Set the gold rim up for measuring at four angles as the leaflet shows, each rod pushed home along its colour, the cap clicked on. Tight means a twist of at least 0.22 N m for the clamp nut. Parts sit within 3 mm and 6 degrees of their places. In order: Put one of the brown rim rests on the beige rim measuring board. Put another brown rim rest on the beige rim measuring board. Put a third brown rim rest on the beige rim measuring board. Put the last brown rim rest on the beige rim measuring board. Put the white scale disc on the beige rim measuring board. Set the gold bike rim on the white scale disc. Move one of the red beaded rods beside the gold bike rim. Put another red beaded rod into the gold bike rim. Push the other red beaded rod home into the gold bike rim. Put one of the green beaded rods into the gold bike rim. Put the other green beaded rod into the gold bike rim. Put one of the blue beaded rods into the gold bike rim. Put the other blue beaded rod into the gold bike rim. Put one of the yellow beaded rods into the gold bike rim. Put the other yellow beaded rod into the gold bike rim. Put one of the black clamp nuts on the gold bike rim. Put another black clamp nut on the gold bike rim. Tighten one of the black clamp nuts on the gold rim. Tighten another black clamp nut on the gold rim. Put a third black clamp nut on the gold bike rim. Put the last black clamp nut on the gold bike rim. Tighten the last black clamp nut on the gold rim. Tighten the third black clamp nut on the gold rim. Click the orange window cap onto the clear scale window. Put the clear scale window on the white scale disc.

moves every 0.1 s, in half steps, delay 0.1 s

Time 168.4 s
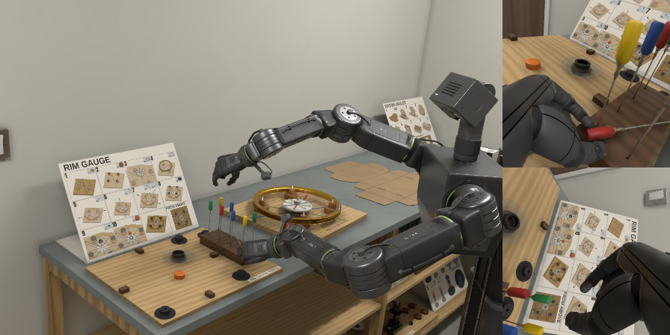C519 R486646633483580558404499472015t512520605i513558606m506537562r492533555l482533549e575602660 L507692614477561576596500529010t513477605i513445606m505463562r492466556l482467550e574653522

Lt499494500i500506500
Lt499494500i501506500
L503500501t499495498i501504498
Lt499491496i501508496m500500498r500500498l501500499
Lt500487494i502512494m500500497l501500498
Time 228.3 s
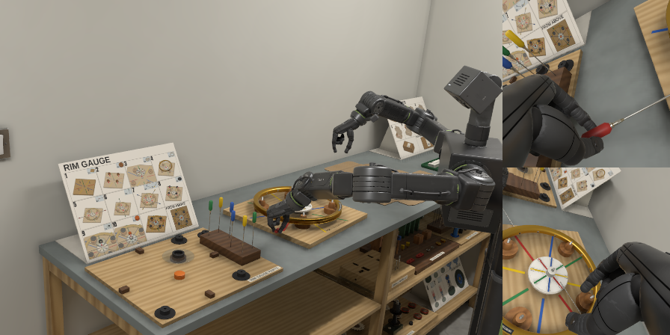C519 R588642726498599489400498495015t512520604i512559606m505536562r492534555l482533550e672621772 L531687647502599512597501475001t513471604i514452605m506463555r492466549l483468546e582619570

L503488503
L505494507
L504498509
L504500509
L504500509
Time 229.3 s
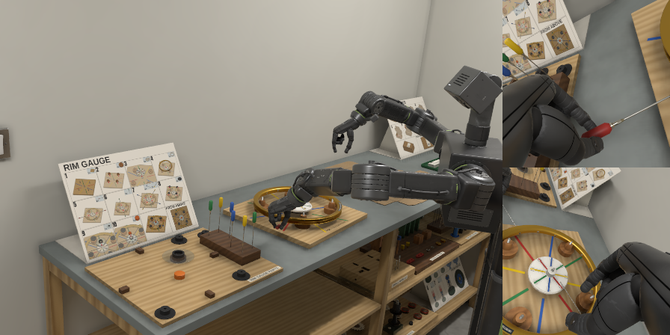C519 R588642726498599489400498495015t512520604i512559606m505536562r492534555l482533550e672621772 L531686650502599511597501475001t513471604i514452605m506463555r492466549l483468546e581618572

hold
L503500501
L506504510502502499500
L511508522504502499500
L514514535507502497500
L518516545512500497500
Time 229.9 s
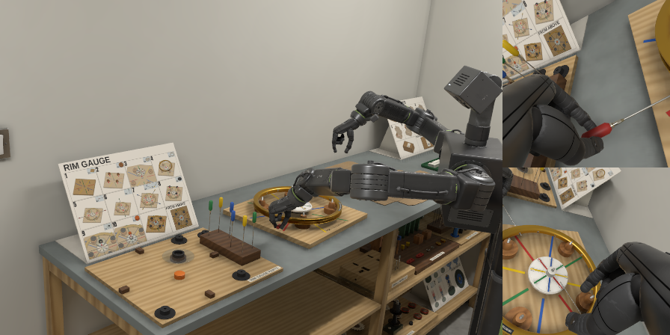C519 R588642726498599489400498495015t512520604i512559606m505536562r492534555l482533550e672621772 L532686652502599512597501475001t513471604i514452605m506463555r492466549l483468546e581619573

L519518553514500497500e490518534
L520516555516500496500
L520514555516500496500
L518510551514500497500
L516506545512500497500
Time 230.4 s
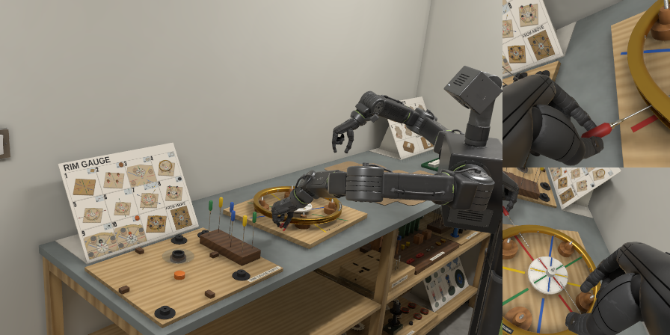C519 R588642726498599489400498495015t512520604i512559606m505536562r492534555l482533550e672621772 L536690662505598520597500475001t513471604i514452605m506463555r492466549l483468546e579622579

L515504537
L513500532
L510500526500500500500
L509498522498500501500
L508498520
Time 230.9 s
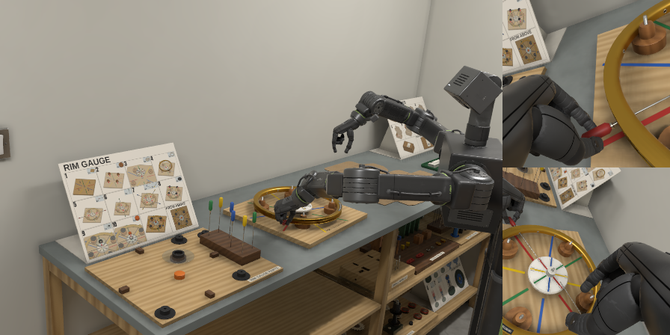C519 R588642726498599489400498495015t512520604i512559606m505536562r492534555l482533550e672621772 L538691670506597525597500475001t513471604i514452605m506463555r492466549l483468546e578624584

L507498519
L509498516
L508498514
L507498512
hold
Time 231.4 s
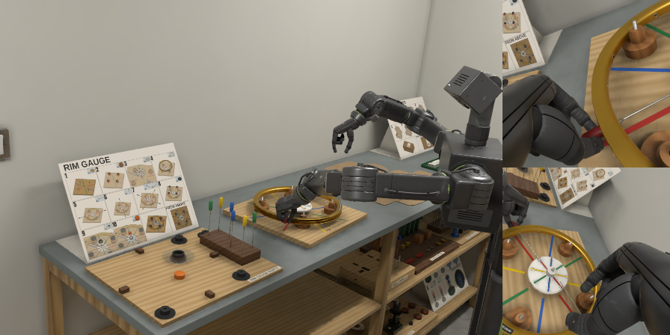C519 R588642727498599489400498495015t512520604i512559606m505536562r492534555l482533550e672621772 L539691674506597524597500475001t513471604i514452605m506463555r492466549l483468546e578625587

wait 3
Lt501491497i501509497l499500500
Lt500497499i500503499l499500500
Lt500501500i500499500l501500500
Lt500501500i500499500l501500500
Lt500502500i500498500
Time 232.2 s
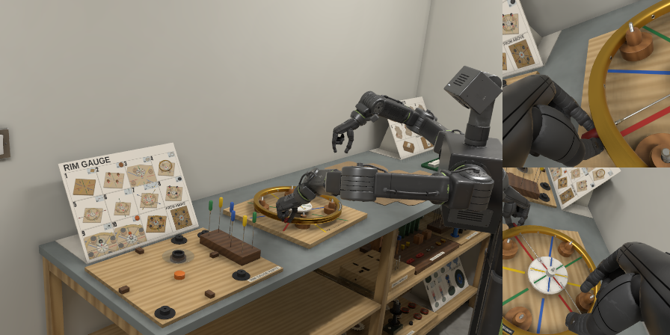C519 R588642727498599489400498495015t512520604i512559606m505536562r492534555l482533550e672621772 L540691675506597524597500475003t512473604i513451606m506463555r492466549l483468546e578625588

Lt500502500i500498500
Lt501505500i500493500m500500501r500500501l500500501
Lt501506500i500492500m500500504r500500502
Li499494500r500499504l500500501
Lt500502500m500500505r500500503l500500501
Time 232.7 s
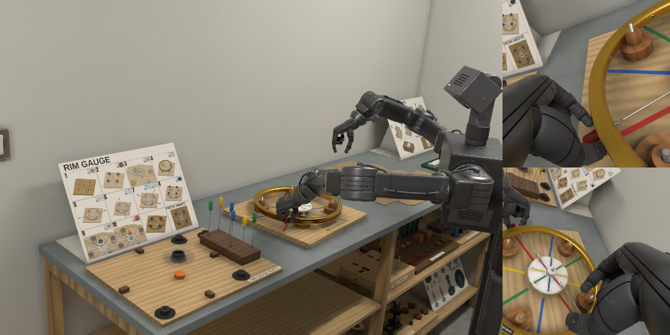C519 R588642727498599489400498495015t512520604i512559606m505536562r492534555l482533550e672621772 L540691675506597524597500475013t513479604i513443606m506463557r492466551l482468546e578625588

Lm500500504r500500503l500500501
Ll500500501
R496498495503500501500 L500496496r500500502l500500501e500492504
R467502483512498502500 L498484484l500500501
R434504468520494503500 L493466473m499500501l500500501
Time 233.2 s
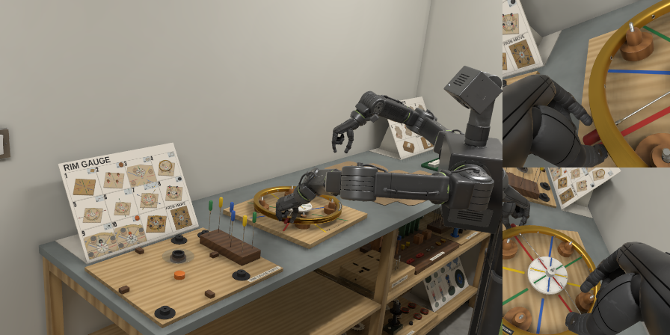C519 R588642726498599490400498495015t512520604i512559606m505536562r492534555l482533550e672621772 L540691675506597524597500475015t513480604i513442606m506463562r492466555l482468548e578625588

R407508455527492504500e387472470 L495438465496506506500
R394510450532490504500e383458461 L497416465490514513500l500500501
R391510449535490507500e387442450 L502406467484522519500l500499502
R393508452537490507500e387442439 L506406465478528526500
R393508452537492507500e392450433 L507412465477532529500
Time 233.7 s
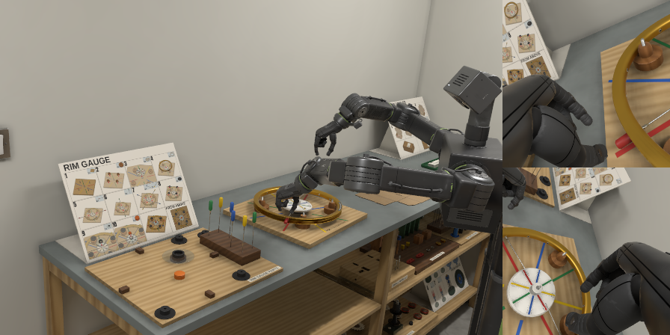C519 R569644719497600508401498489015t512520604i512559606m505536562r492534555l482533550e653616767 L538678669501598519594505468014t513480604i513442606m505463562r492466555l482468550e579617583

R398508455535492507500 L509416462475532529500
R423506464526494507500 L507420463475532529500
L507420463474532532500
L509418462474534532500e526448464
L509422464475532529500e527450465
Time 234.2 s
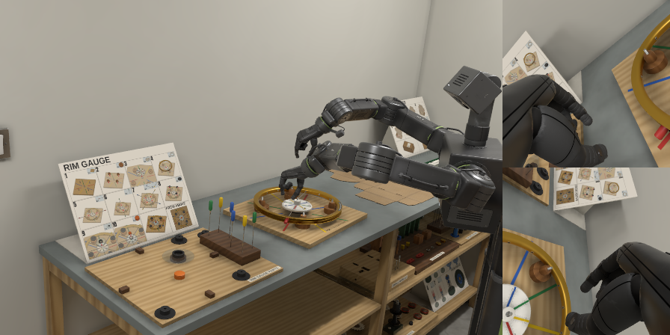C519 R553645713494596526401498484015t512520604i512559606m505536562r492534555l482533550e636609756 L538662662482598504583517446014t513480604i513442606m505463562r492466555l482467550e583606576

L507442474482524520500
hold
hold
L501496497
hold
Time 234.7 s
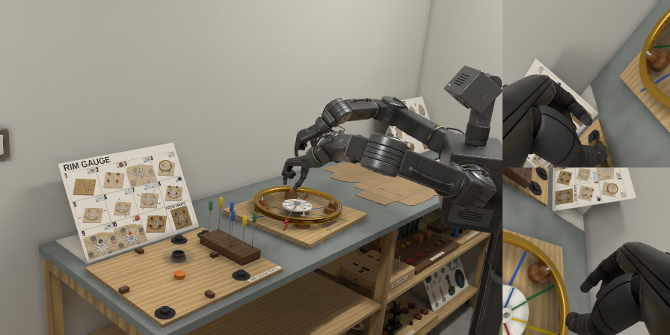C519 R553645713493596526401497484015t512520604i512559606m505536562r492534555l482533550e636609756 L539653657472596498573520434014t513480604i513442606m505463562r492466555l482467550e586599571

hold
hold
hold
hold
R501500502
R503500501
